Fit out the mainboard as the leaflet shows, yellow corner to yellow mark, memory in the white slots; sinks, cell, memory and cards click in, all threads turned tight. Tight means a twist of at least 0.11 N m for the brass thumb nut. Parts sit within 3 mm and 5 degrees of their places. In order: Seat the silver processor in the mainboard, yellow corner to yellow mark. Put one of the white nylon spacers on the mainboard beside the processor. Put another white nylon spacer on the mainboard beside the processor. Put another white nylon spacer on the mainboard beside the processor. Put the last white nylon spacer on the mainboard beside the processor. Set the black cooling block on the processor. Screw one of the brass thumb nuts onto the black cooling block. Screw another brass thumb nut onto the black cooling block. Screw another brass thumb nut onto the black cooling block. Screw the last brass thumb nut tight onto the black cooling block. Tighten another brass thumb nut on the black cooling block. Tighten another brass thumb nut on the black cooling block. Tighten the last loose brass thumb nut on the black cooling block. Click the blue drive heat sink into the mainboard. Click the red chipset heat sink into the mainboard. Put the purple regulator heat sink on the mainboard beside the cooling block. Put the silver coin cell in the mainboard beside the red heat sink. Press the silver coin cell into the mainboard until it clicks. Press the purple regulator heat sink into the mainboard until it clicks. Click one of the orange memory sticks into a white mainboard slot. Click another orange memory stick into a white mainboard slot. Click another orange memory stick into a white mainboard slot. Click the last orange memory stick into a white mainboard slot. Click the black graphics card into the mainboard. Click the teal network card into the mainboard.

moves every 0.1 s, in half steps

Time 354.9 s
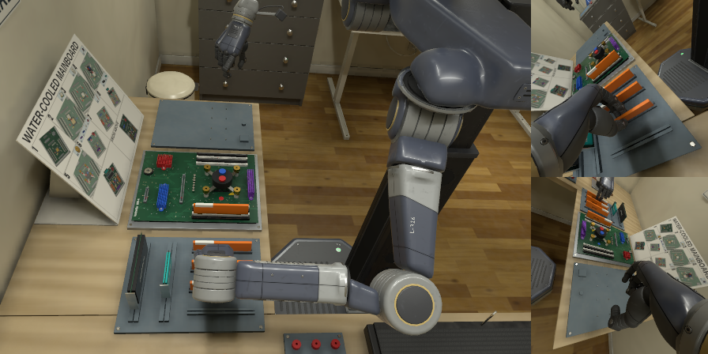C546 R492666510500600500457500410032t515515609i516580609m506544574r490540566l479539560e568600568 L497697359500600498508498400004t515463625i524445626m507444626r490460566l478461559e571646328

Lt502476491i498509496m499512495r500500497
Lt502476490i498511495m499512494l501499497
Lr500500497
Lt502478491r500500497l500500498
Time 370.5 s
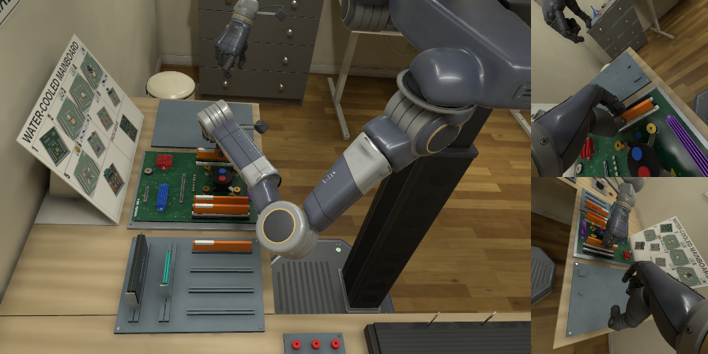C546 R492666511500600500457500410032t515515609i516580609m506544574r490540566l479539560e569600568 L488691453499600504507504400000t515461623i524447625m506446625r490457556l478458551e525647358

hold
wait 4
L504502496502498496500
L504504494504496494500
L502504494504498496500
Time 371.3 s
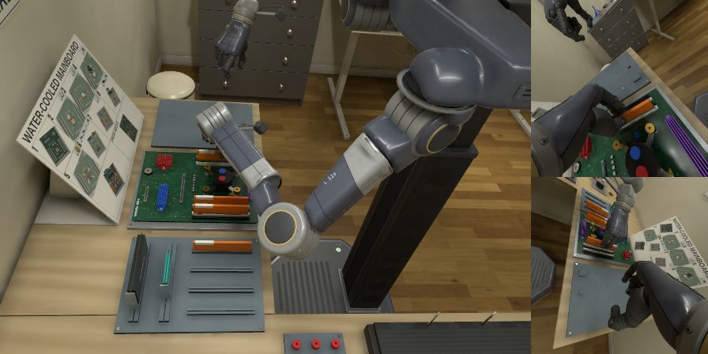C546 R492666511500600500457500410032t515515609i516580609m506544574r490540566l479539560e569600568 L489692453502600505509505401000t515461623i524447625m506446625r490457556l478458551e526648358

L502502498
L502502500
L502504500
L502504498
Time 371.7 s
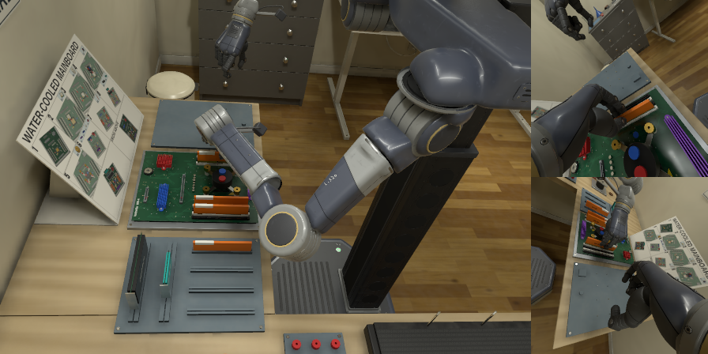C546 R492666511500600500457500410032t515515609i516580609m506544574r490540566l479539560e569600568 L489693453503600506509506401000t515461623i524447625m506446625r490457556l478458551e527649358

L502504496
L502504498
L502504498
hold
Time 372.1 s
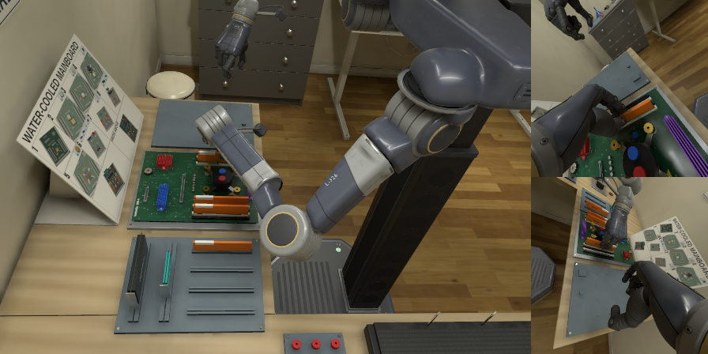C546 R492666511500600500457500410032t515515609i516580609m506544574r490540566l479539560e568600568 L489693453502600506509506401000t515460623i524447625m506446625r490457556l478458551e527649358

Lt509452465
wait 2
L500510496500500498500
L500516496
L500520496500500498500
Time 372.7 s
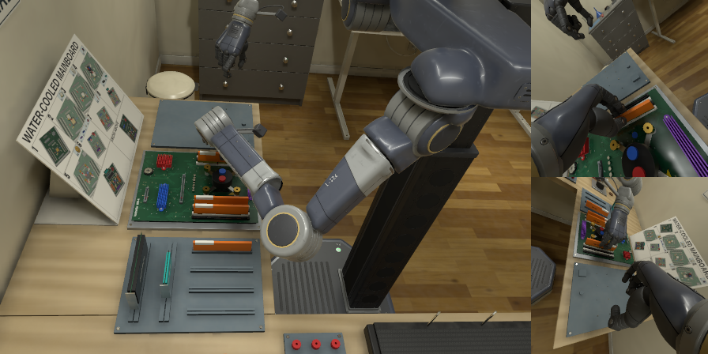C546 R492666510500600500457500410032t515515609i516580609m506544574r490540566l479539560e568600568 L489693453503600507509506401000t515460623i524447625m506446625r490457556l478458551e527649358

L498524494500500496500
L498528494
L498532494498500496500t509451463i492528483
hold
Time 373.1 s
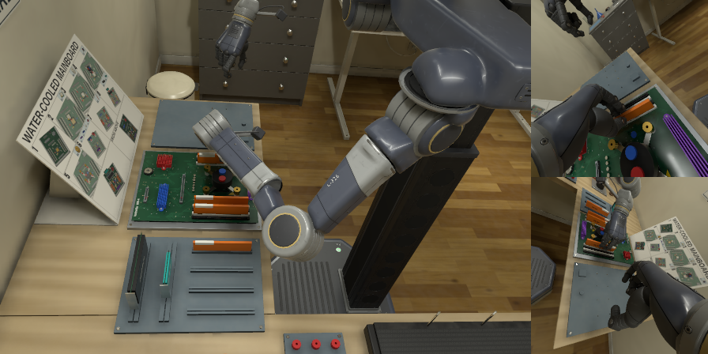C546 R492666510500600500457500410032t515515609i516580609m506544574r490540566l479539560e568600568 L488695453505600508509507401000t515460623i524446625m506446624r490457556l478458551e528650359

hold
hold
L500526494498500496500
L500526494498500494500
